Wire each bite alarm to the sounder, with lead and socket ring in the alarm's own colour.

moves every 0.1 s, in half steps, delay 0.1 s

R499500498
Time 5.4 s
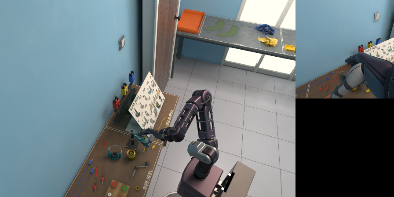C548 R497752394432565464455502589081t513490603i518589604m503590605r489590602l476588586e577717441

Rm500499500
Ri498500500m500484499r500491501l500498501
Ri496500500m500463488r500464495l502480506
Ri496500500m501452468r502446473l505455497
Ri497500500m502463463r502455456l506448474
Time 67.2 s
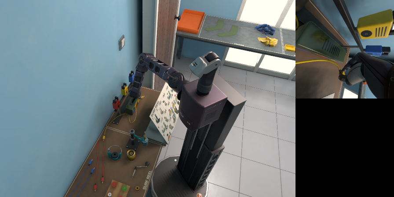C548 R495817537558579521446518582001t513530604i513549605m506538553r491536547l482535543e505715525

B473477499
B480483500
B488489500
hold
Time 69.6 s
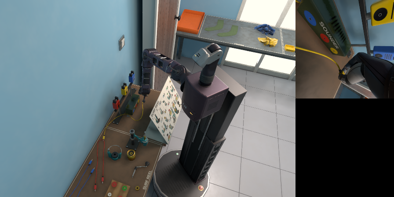C548 R504824543547580537416526548001t514530604i513549605m506538553r491536547l482535543e509718536

R505508491486466498500
R506508493487466500500
R505508491487466500500
R503506492487466500500
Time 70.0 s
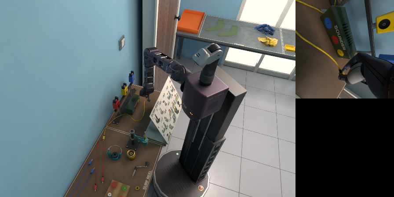C548 R504826541538583540408531523001t514530604i513549605m506538553r491536547l482535543e511717538

R498506492487466500500
R498506492487466501500
R498506492489466501500
R498506492491466500500
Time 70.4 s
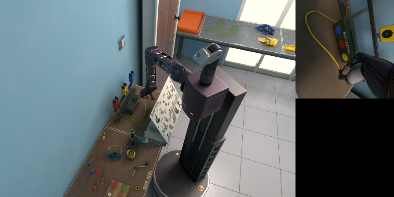C548 R504827540529587541405532500001t514530604i513549605m506538553r491536547l482535543e513716539

R497506493491466500500
R497506493491464500500
R498506495492464502500
R498506495492464502500
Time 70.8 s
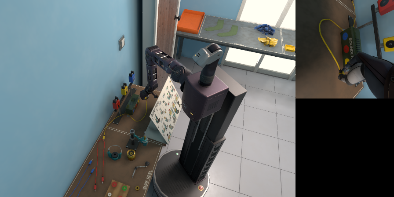C548 R503829539518589541409531474001t514530604i513549605m506538553r491536547l482535543e514716539

R497506493492464502500
R498504492495464502500
R498504492495464504500
R498506492495464504500
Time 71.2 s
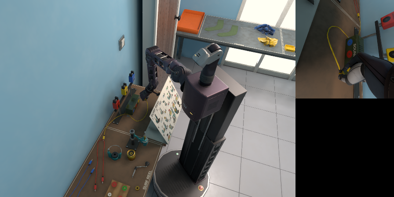C548 R502830538504591540420527447001t514530604i513549605m506538553r491536547l482535543e514716539

R498506492495464504500
R498506492495464504500
R498506492494464507500t501516493
R501506493495464509500
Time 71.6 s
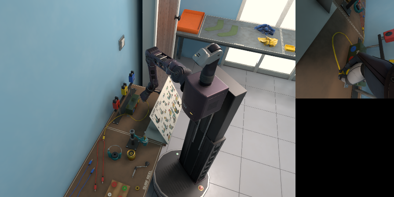C548 R501831537493593537433523429001t514530604i513549605m506538553r491536547l482535543e513719539

R500506491496466511500
R503504492495468513500
R502504490494468516500e505522498
R501504493495470518500
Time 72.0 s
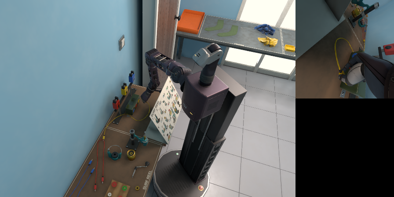C548 R501833536473592529453513413001t514530604i513549605m506538553r491536547l482535543e514722538

R501502493496476520500
R498500492494480520500
R498500492495484518500
R499500494497488517500
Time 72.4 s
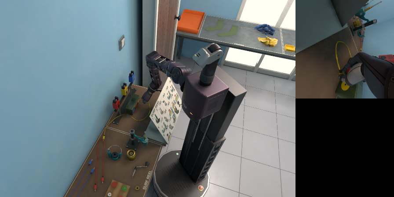C548 R500833534459589521463505407001t514530604i513549605m506538553r491536547l482535543e514727537

R498498496498492514500
R498498496496494511500
R498500496499496507500
hold
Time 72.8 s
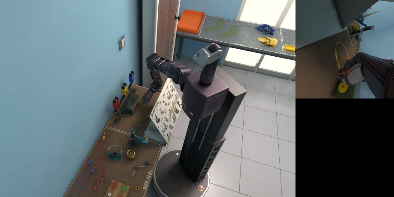C548 R500833534451586517468500405001t514530604i513549605m506538553r491536547l482535543e515730536

R499500498501500502500
hold
hold
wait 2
R499508507499498498500
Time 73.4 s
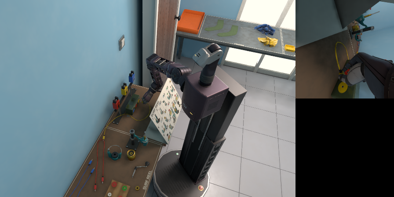C548 R500833534451585517468500405001t514530604i513549605m506538553r491536547l482535543e515730536

R497516517498496496500
R494512516
R491504509
R490500502
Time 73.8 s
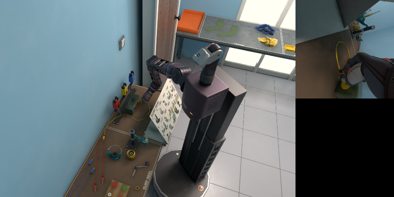C548 R498835537452586515469500405001t514530604i513549605m506538553r491536547l482535543e515733535

R491500500
R491498500
R492498502
R490498502
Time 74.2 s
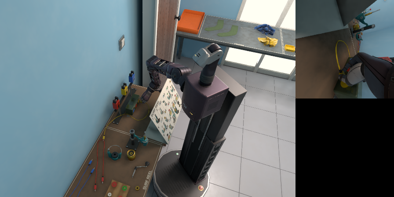C548 R497835538452586516469500405001t514530604i513549605m506538553r491536547l482535543e515733535

R490498502
hold
hold
hold
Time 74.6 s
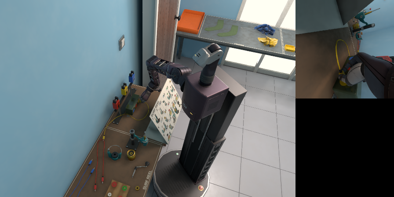C548 R495835538452586516469500405001t514530604i514549605m506538553r491536547l482535543e515733535

R493500499
R489502501
R489500501
R489500501
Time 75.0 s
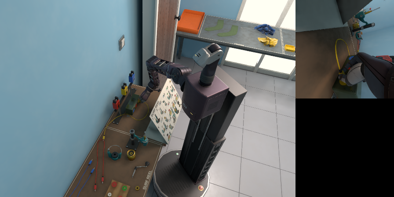C548 R494835538452586515469500405000t514531604i514549605m506538553r491536547l482535543e515734534

Rt499516494i503482492
hold
hold
R497500499t499508497i500491496
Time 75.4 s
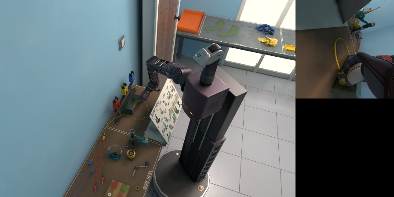C548 R494836538452586515469500405001t515530604i516549605m506538553r491536547l482535543e515734534

R500498496t500501500i499500500
R500498496t500498500i499503500
R500500496t500497500i499504500
R507500497500502500500
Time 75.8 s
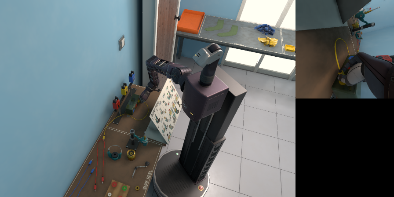C548 R494835538452586516469500405006t515527604i514552605m506538553r491536547l482535543e515733534

R515502493500504500500i500501500
R519502493500504500500t500498500m500499502r500500501l500500501
R517502494500504500500t499498500i500501500m500499505r500499503l500498502
Ri499501500l501498505
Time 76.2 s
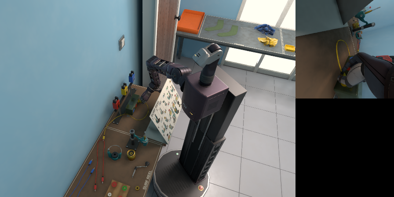C548 R497836538452586517467500406007t514526604i514553605m506537555r491536548l481535544e515734535

R503500497t499498500m500500505r500498505l500499503
Rt499499501r500500503l500500502
Ri499501501r500500503l500500501
Rt499504500i500497500m500500504r500500504l501499503
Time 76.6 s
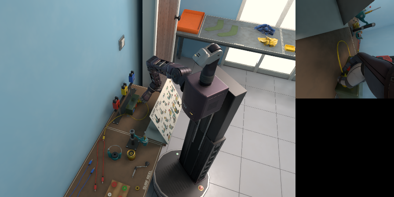C548 R497836537452586517466500406009t513524605i513555605m506537559r491535552l481534547e516734535

Rt499505500i500496500l501499503
Rt499502500i500498500
Rt501508498i501493498m499500500r501500500
Rt500502500i500498500
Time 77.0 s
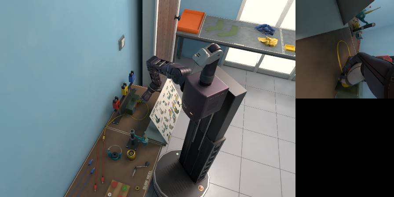C548 R497836537452586517466500406000t513530604i513549605m505537562r492534555l482533550e516734535

Rt501510497i501491497m500500499r500500499l500500499
Rt502516493i503484493m500500497r500500497l500500498
Rt502520491i504481491l501500498
Rt502517493i503483493m500500497l501501498
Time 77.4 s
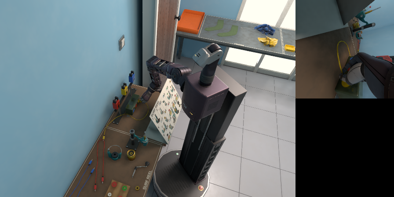C548 R497836538452586517466500406000t513534603i514547604m505537560r492534553l482533548e516734535

Rt501515493i502484493m500500497r500500498l501501498
Rt502514494i503486494r500500498
Rt501512496i500488495m500500497r500500498l500500498
Rt501506498i495496498r500500498l500500498
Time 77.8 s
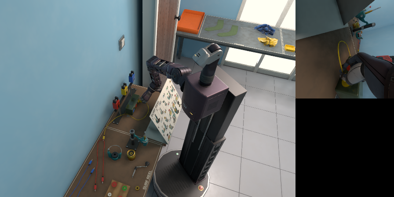C548 R498836538452586517466500406000t512535602i518545604m505537557r492534551l483534546e516734535

Rt502503500i497497499m500500498r500500498
Ri500497499m500500498r500500498l500500498
R491496500t501502500i500498500m500501498r499501498l500501499
R486496502t500501500i499499500m500501500r499501499
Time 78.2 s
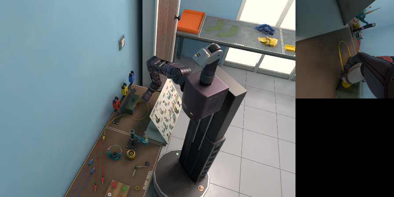C548 R498836537452586517466500406000t514534603i514546604m505537554r492534549l482534544e516734535

R486496502m500500502r500501501l500500501
R490498502t499500500i500499500m500499503r500500502l500500502
R490496502m500499503r500500503
Ri499500500m500500503l500499502
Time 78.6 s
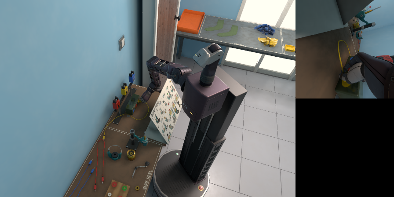C548 R497836538453586517466500406000t515533604i514547605m505537557r492535550l482534545e515734534

Rt498500500r500499502l500499502
Rt498499500i499501500m500500502r500499502
Rm500500502l501500502
R496496500r500500502
R499496498
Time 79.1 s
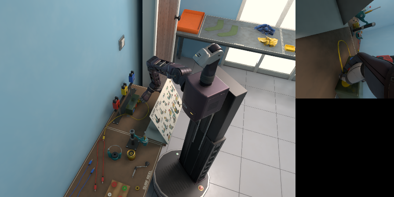C548 R497836538453587517466500406000t514532604i514547605m505537560r492534553l482533548e515734535

R500496500m500500501
R497494499
R494494501
R490496502
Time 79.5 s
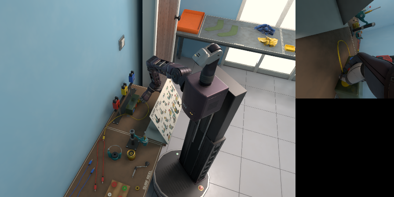C548 R497836538452586517466500406000t514532604i513549605m505537561r492534554l482533549e515734535

hold
R492498502
hold
hold
R488498503t498502499i500497499
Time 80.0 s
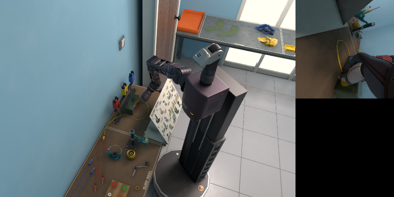C548 R497836538453586517466500406000t514531604i514549605m505537561r492534554l482533549e515734535

R484498503t499510497i501490497m500500499
Rt500518493i503482492m500500497r500500498l500500498
Rt501524489i504477488
R485496505m500500497r500500498
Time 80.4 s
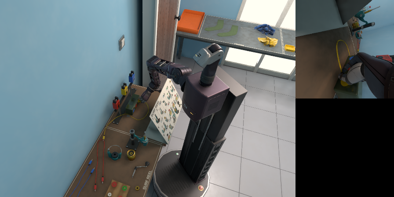C548 R496836538453587517467500406000t515533604i514546605m505537559r492534553l482533547e515734535

R481496507t501523489m500500497r500500498l500500498
Ri503479489r500500498
Rm500500497r500500498l500501498
hold
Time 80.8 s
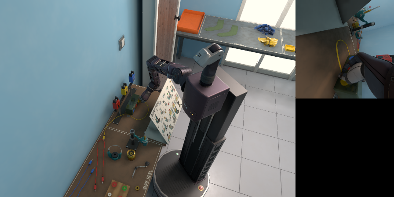C548 R496836538453587516467500406000t515533604i515546604m505537555r492534550l482534545e515734535

Rm500500498r500500498l500501498
Rt501524488i503478488m500501498
R482500504i504477488r500501498
Rt501525487l500501499
Ri504477487
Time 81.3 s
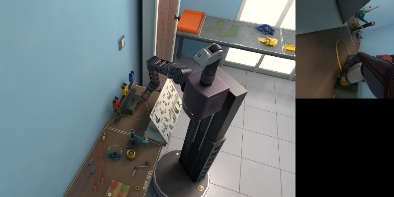C548 R495836538453587516467500406000t515533604i514546604m505538553r492535547l482535543e515734534

R485498505501502502500r500501499
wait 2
R492498502
R497500499
R503500497
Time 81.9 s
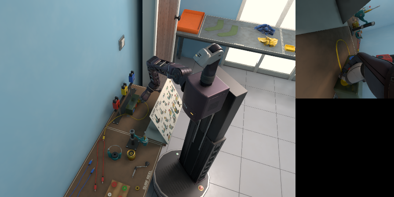C548 R496836538453587516466500406000t515533604i514546604m505538553r492536547l482535543e515734534

R506500495
R506498495
Rt501518492i503483492r499501500
Rt501514494i503486494
